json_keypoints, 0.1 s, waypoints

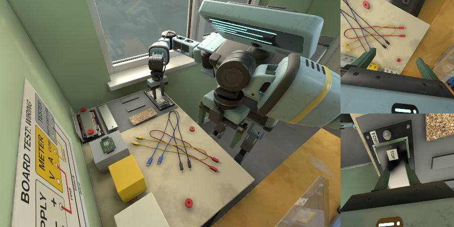R 323 -406 34, -1 0 -100, 99 -15 -1, 44. L 468 74 234, 0 0 -100, 0 100 0, 110. Base. Camera 781 206 606, -48 -54 -69, -74 67 0
{"right": {"points": [324.5, -406.6, 153.6, 291.4, -401.7, 34.0, 354.7, -411.3, 33.2]}, "left": {"points": [468.3, 73.9, 353.8, 468.3, 138.8, 233.7, 468.4, 8.8, 233.8]}, "base": [0.0, 0.0, 0.000]}

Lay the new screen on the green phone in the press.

{"right": {"points": [322.2, -407.1, 152.4, 288.8, -402.3, 32.8, 352.5, -411.7, 32.0]}, "left": {"points": [468.9, 73.7, 353.5, 468.8, 138.6, 233.5, 468.9, 8.6, 233.5]}, "base": [0.0, -0.1, 0.000]}
